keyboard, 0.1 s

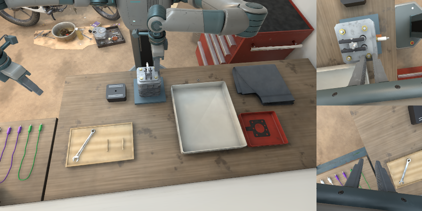R -513 586 355, 0 100 0, 91 0 -41, 33. L 5 630 525, 0 100 0, -11 0 99, 18. Base. Camera 813, 2 90 44, 100 -2 0

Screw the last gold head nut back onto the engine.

L> a1 w1 q12
